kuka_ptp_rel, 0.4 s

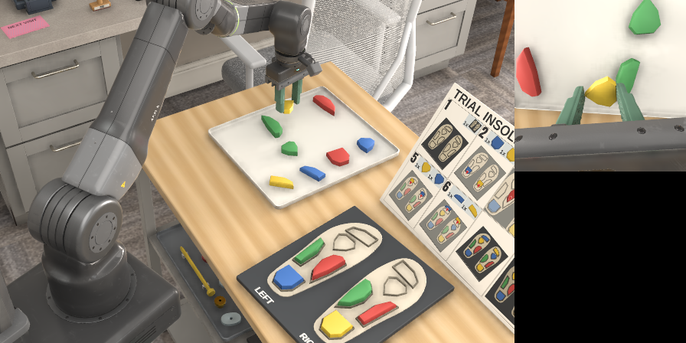R joints -12 61 53 0 66 109, 722 72 66, 0 0 -100, -99 12 0, 42. Torso joints 466. Base. Camera -363 -772 1102, 56 48 -68, 66 -75 1

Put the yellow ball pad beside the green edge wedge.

PTP_REL {A1 6.76, A2 -6.98, A3 14.44, A4 0.20, A5 -7.61, A6 -48.48}
GRIP(31.9)
